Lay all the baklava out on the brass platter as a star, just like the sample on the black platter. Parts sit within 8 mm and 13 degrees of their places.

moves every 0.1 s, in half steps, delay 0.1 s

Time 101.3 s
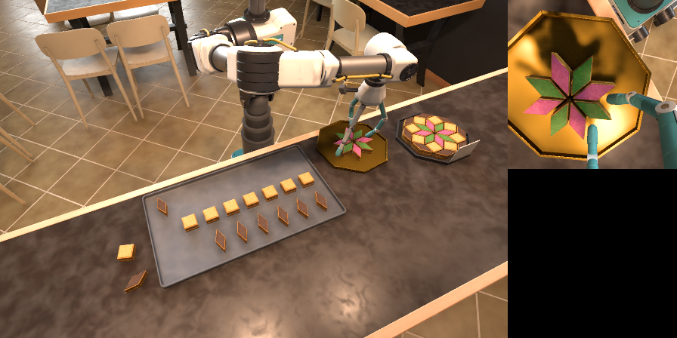C549 R577673434500600500565500576120t500362677i526515700m473516700e496588399

R457444464500512500500i501500500
R435458442500518500500
R412472424500524500500
R395482409500528500500
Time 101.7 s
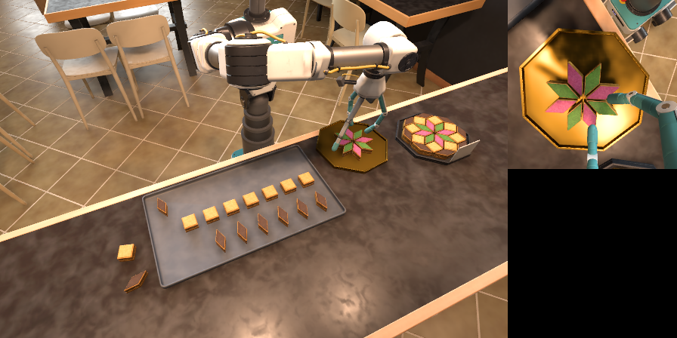C549 R572665429500600500569500573120t500362677i527515700m473516700e489584398

R386492402500530500500
R382496398500530502500
R380498395498532502500e365510479
R380498395498532502500e364506488
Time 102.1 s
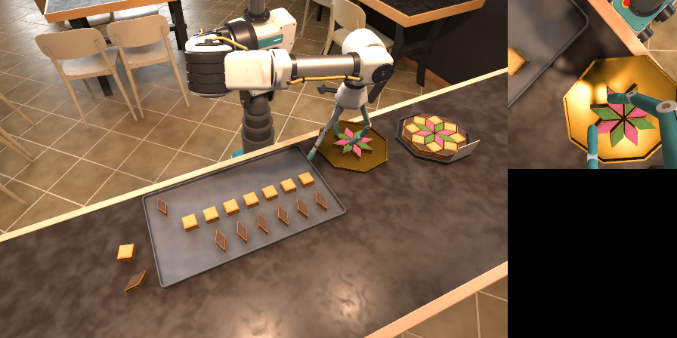C549 R555663414501600500579499561120t500362677i527515700m473516700e468584392

R384504400498530502500
R392514406500528502500
R407526418500524502500
R425536433500520502500
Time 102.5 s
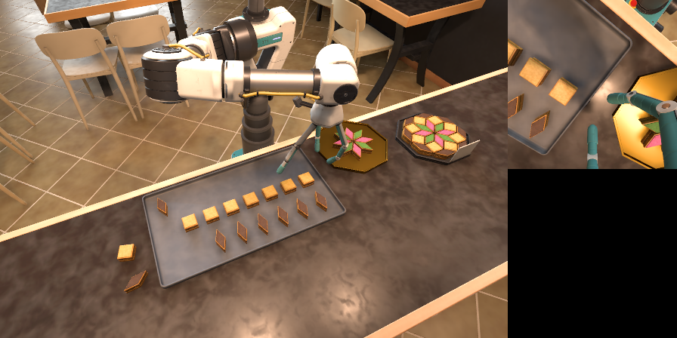C549 R536663398501600500588499547120t500362677i527515700m473516700e447585391

R450534456500514502500
R472522478
hold
hold
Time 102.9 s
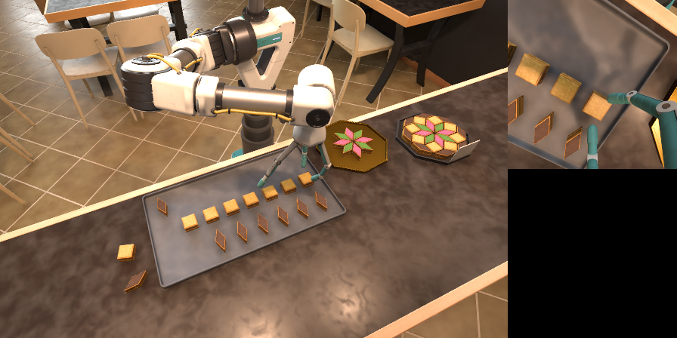C549 R526669389500600500592500539120t500362677i527515700m473516700e437590391

hold
hold
R502514502
R502528500
R502536500
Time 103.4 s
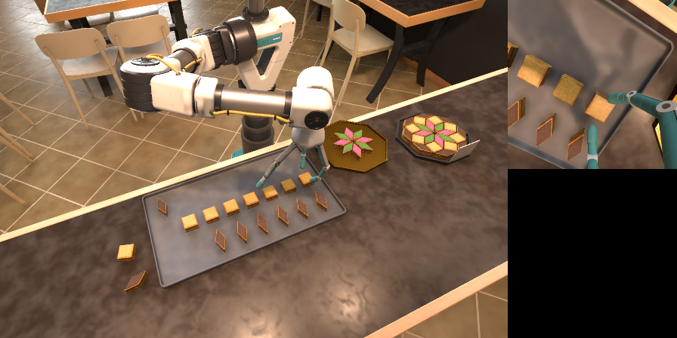C549 R526669388500600500592500538120t500362677i527515700m473516700e437590391

R502532500
R502520504
hold
hold
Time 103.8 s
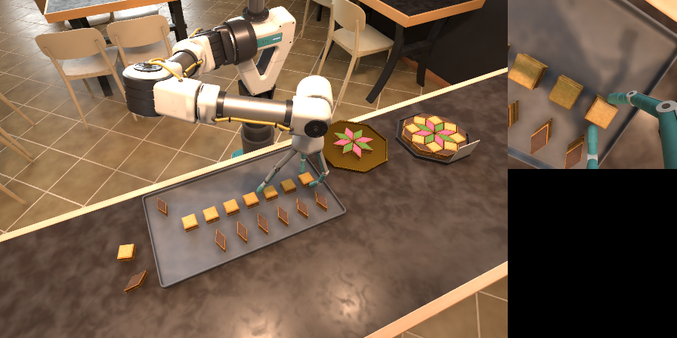C549 R526675388500600500592500538120t500362677i527515700m473516700e438592390

hold
hold
Ri498499501m501499501
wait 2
Ri498499501m502499501
hold
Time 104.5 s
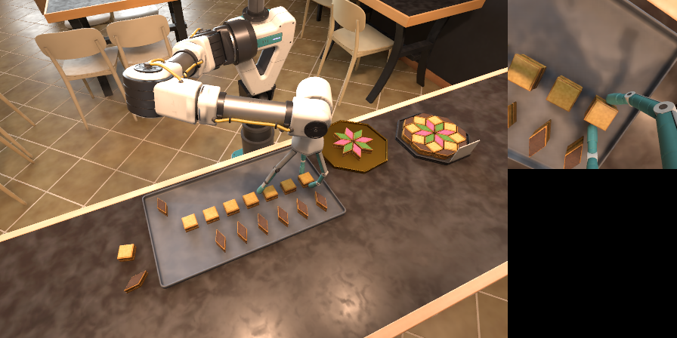C549 R526675388500600500592500538118t500362677i525514701m474515701e438592390

Ri498499501
Ri497499500m503499500
Ri497498500m503498500
Ri496498500
Ri496498499m503498500
Ri496499499
hold
